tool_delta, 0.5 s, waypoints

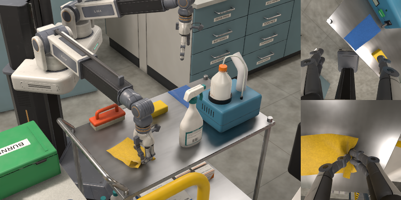R -35 1146 1255, 0 100 0, 71 0 -71, 0, tips 0 -9 146, 12 4 148, -12 4 147. L 149 941 1783, 0 100 0, -18 0 -98, 126, tips 0 75 145, 12 -74 147, -12 -74 147. Camera 2020, -1 57 82, 100 1 0

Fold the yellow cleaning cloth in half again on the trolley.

R500494479495500500501t500507497i500494497m500495498 L500500500500500500500
